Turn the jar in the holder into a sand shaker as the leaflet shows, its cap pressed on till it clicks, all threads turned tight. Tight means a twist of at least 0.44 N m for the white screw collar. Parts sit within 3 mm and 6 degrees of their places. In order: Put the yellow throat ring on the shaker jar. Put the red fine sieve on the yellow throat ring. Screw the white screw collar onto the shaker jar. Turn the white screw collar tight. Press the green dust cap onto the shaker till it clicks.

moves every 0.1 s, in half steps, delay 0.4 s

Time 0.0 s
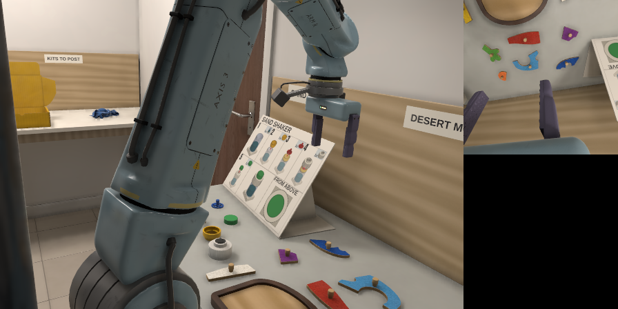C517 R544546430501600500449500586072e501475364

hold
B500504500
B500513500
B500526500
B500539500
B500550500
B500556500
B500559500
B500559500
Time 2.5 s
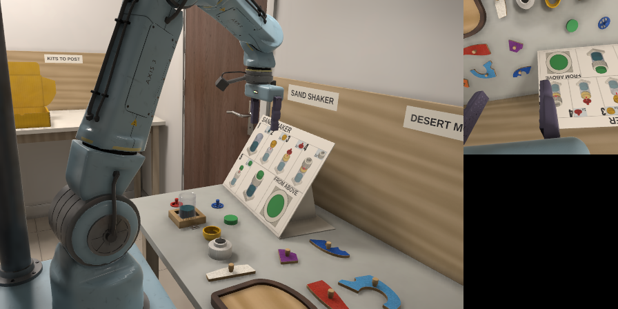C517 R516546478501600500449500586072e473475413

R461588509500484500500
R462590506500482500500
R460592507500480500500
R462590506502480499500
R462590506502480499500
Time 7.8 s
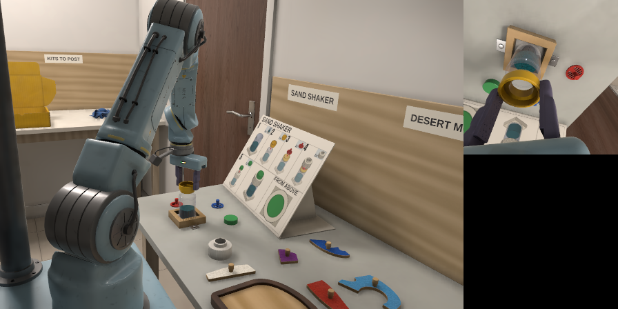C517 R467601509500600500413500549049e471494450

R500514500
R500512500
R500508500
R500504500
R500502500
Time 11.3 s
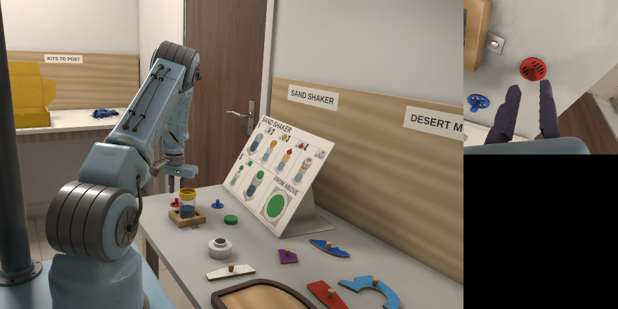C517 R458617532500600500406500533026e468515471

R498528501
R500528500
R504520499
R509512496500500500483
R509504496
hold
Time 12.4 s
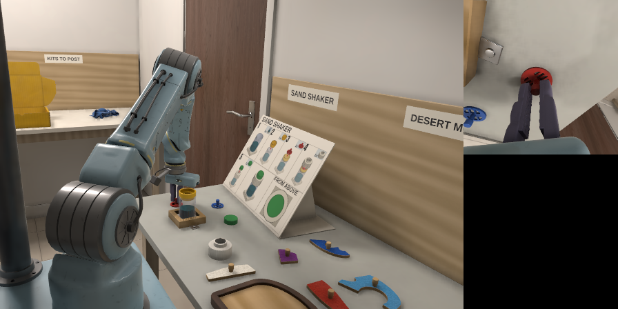C517 R459624532500600500406500533011e469519473

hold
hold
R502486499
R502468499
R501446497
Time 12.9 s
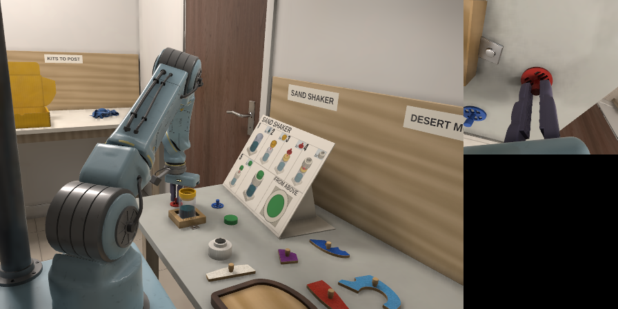C517 R459624532500600500406500533010e469518473

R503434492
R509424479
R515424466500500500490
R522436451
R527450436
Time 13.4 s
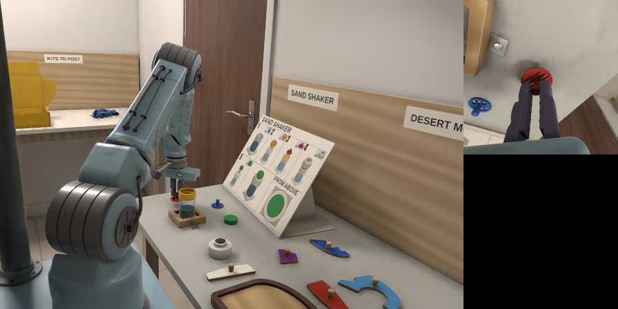C517 R460615532500600500406500533011e469512468

R531466426
R533480425500500500504e523456444
R527494438e520470458
R519502454
R510508475
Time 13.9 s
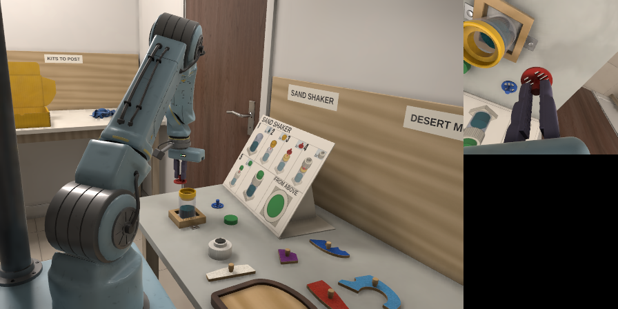C517 R465598519500600500406500533010e471496453

R506508487
hold
hold
hold
hold
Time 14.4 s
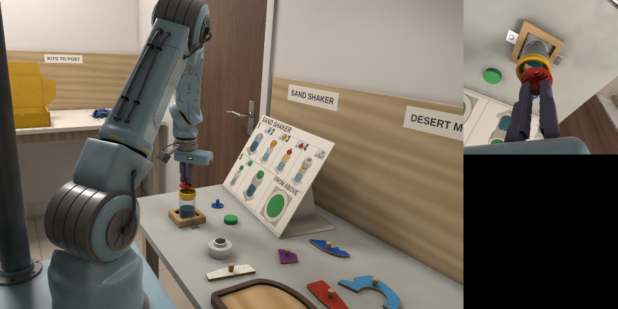C517 R471598506500600500406500533010e475492447

hold
R502508499
R504514500
R503518501
R500518500
R499516498
R500512500
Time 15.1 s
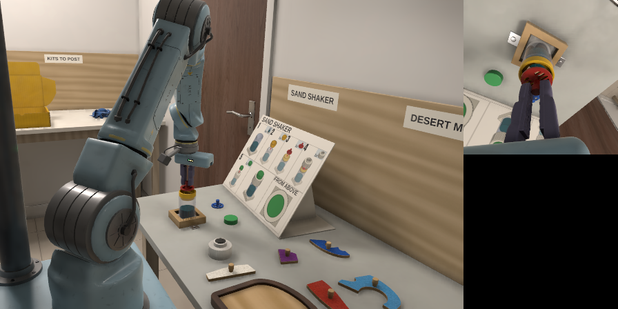C517 R471600506500600500406500533010e475492447

R500506500
R500504500
hold
hold
R500502500500500500515
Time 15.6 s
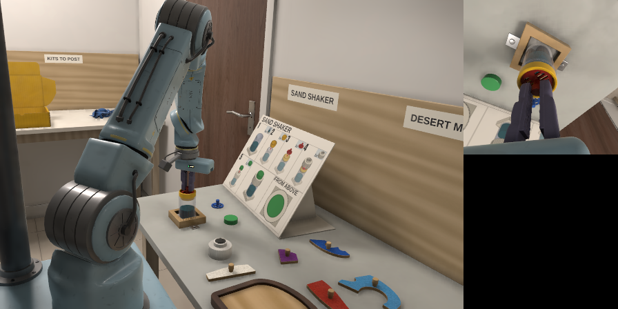C517 R471603505500600500406500533010e475494449

hold
hold
hold
R498496501
R494492502
R496480500500498500500
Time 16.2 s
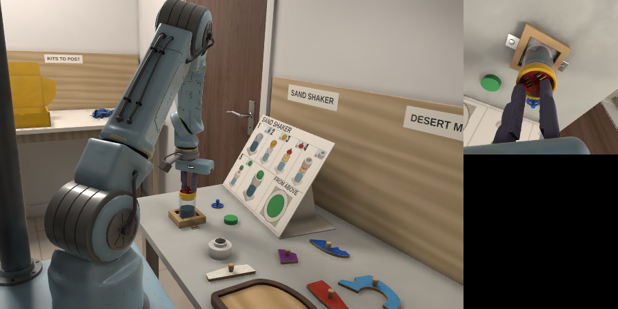C517 R471604505500600500406500533025e475494449

R500466494500492500500
R507464469501478502540
R520474434501458502540
R532496410500440500540
R537522398500426500536
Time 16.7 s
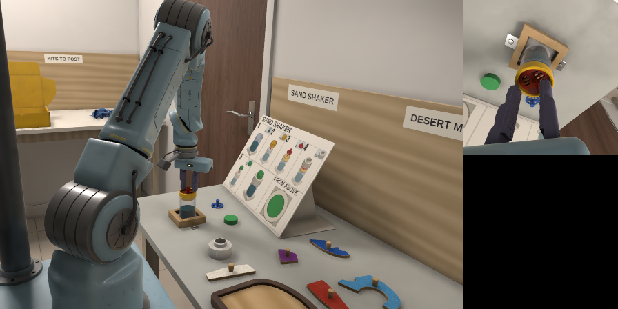C517 R471599505500600500405500531025e475492447

R540540394500418500500
R545546395500414500500
R548548396500414500500
R552548396500414500500
R550540408500418500500
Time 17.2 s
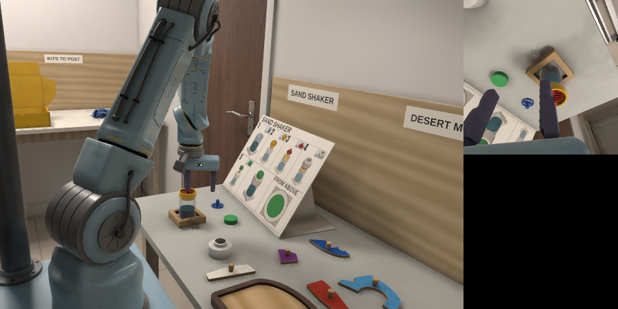C517 R478600484500600500402500481071e482486432

R545530427500424500500
R537520447500436500500
R527512466500454500500
R515506483500472500500
R506502493
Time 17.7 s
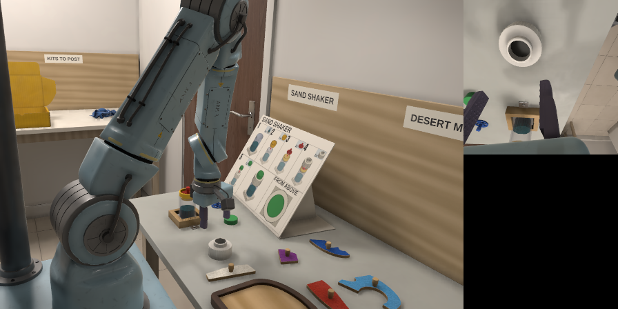C517 R492612456500600500451500413072e495487423

R501500497500498500500
hold
hold
R501518502
R501536502
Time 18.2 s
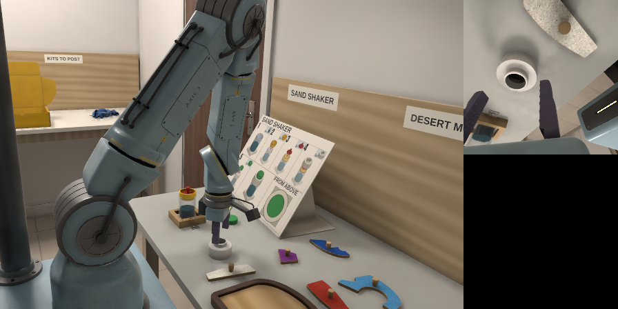C517 R496614451500600500473500404072e499488419

R501548502
R501546502e496530562
R501534504e496522545
R502516506500500500479
R502504506
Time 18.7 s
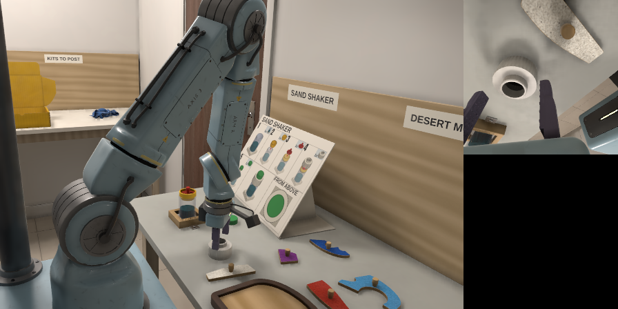C517 R496621452500600500473500404072e499492427

R500500506
hold
R500500500
hold
hold
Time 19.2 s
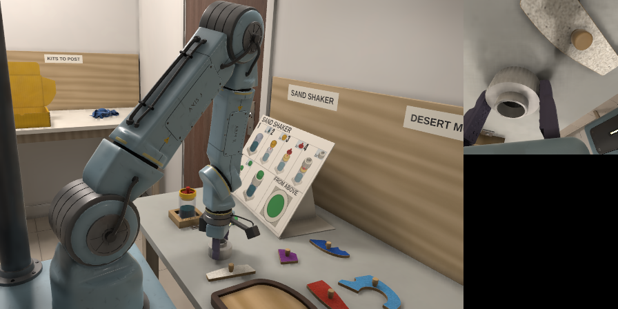C517 R496625453500600500473500404058e499495433

R500500500500500500490
hold
hold
R495488510500496500500
R490474523500490500500
R485462538500474500500
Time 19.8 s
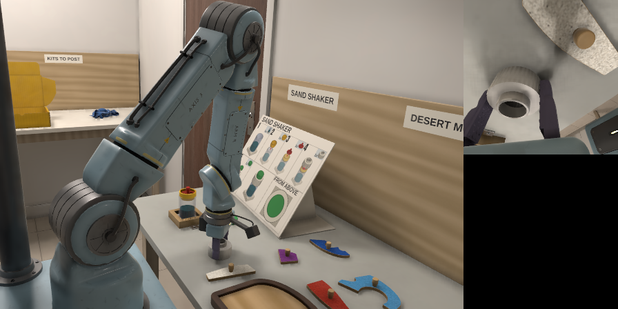C517 R496625453500600500473500404058e499496433

R482454552500456500500
R478446564500444500500
R476442571501438502500
R478442575501430502500
R478442577501426502500
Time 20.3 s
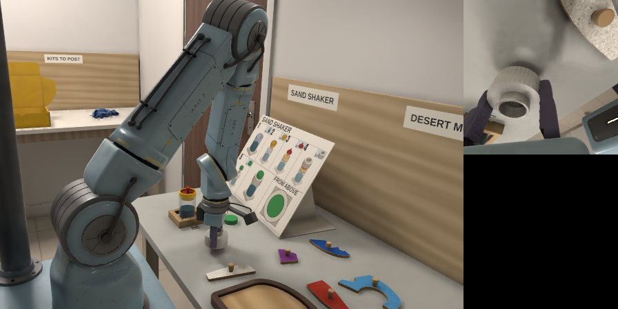C517 R493616462501600500497500400058e501493427

R475444580500426500500
R475446585500424500500
R472454588501426502500
R468462590501428502500
R474486577502434499500
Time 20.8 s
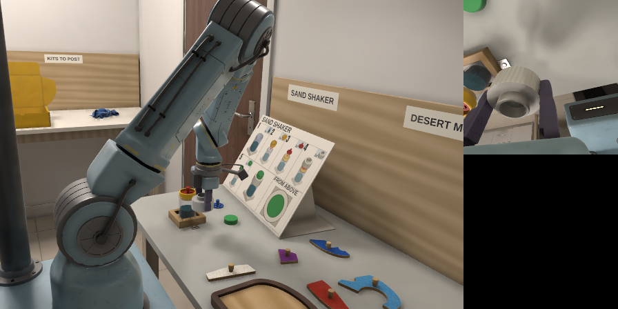C517 R487602481500600500554500416058e503494426

R483508556502442499500
R493516531500456500500
R499514513500468500500
R502508506502482499500
R501504502
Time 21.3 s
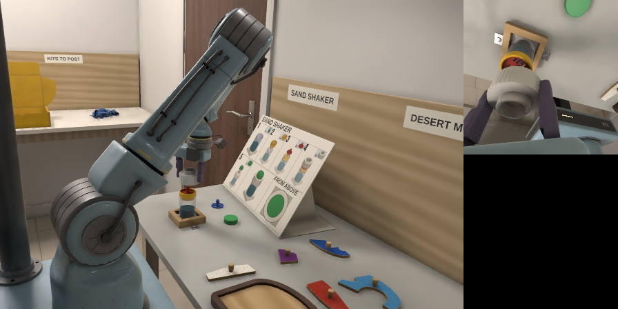C517 R480595502500600500594500465058e504502437

hold
hold
R501514497
R501526497
R499532498
R500528500
